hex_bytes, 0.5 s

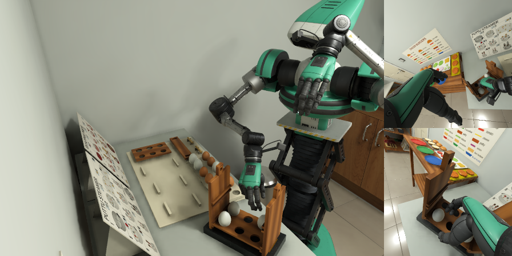R 211 690 791, 25 96 -11, -47 2 -88, 52, tips 15 13 124, 24 80 125, 6 81 125, -10 40 66, -21 39 59. L 317 318 773, 0 100 0, 67 0 75, 96, tips 15 12 123, 21 -106 124, 4 -106 125, -13 -107 122, -28 -104 102. Base. Camera 829, -2 44 90, 100 4 0

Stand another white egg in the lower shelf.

4563956E37E4835829702800800800800800800800800800800800800800800800800800800800800800000800800800800800800800800800800800800800800800800800800
